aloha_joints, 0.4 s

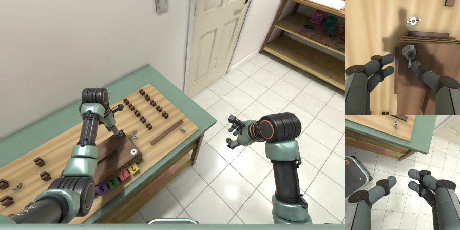R joints -5 11 131 19 -100 42, 440 -228 1065, 39 16 -91, 81 -53 26, 19, tips 0 -19 146, 12 18 147, -12 17 147. L joints 21 5 81 5 -102 40, 526 272 951, 0 0 -100, -75 -66 0, 28, tips 0 23 146, 12 -22 147, -12 -22 147. Torso joints 890. Base. Head 0 54. Camera 126 -2 1641, 58 0 -81, 0 -100 0
[0.359, 0.089, 1.418, 0.083, -1.780, 0.704, 0.22, 0.000, 0.023, 0.146, 0.012, -0.022, 0.147, -0.012, -0.022, 0.147, -0.092, 0.197, 2.282, 0.339, -1.744, 0.728, 0.15, 0.000, -0.019, 0.146, 0.012, 0.018, 0.147, -0.012, 0.017, 0.147, 0.890, 0.000, 0.000, 0.000, 0.000, 0.949]

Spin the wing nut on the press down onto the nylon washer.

[0.487, 0.088, 1.224, 0.081, -1.716, 0.873, 0.22, 0.000, 0.023, 0.146, 0.012, -0.022, 0.146, -0.012, -0.022, 0.147, -0.090, 0.199, 2.278, 0.342, -1.742, 0.729, 0.15, 0.000, -0.019, 0.146, 0.012, 0.018, 0.147, -0.012, 0.017, 0.147, 0.890, 0.000, 0.000, 0.000, 0.001, 0.949]
